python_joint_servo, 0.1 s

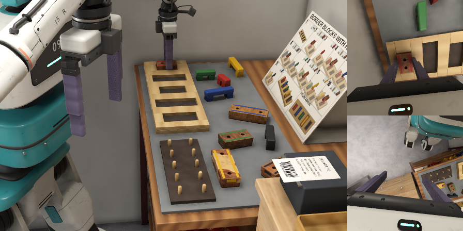R joints 111 40 -68 112 121 -115 82, 334 -164 1154, 0 0 -100, 0 100 0, 128. L joints 84 123 -97 92 -87 77 -3, 137 686 870, 1 1 -100, 48 -88 0, 49. Torso joints 354. Base. Camera 735 -833 1591, -31 81 -50, 93 36 2
right.servo_j([1.937, 0.699, -1.181, 1.949, 2.110, -2.010, 1.431])
right.gripper.move(0.128)
left.servo_j([1.471, 2.151, -1.699, 1.598, -1.524, 1.348, -0.061])
left.gripper.move(0.049)
torso.move(0.354)
base.move(0.000, 0.000, 0.000)

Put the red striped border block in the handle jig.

left.servo_j([1.471, 2.152, -1.699, 1.599, -1.524, 1.347, -0.060])
left.gripper.move(0.064)
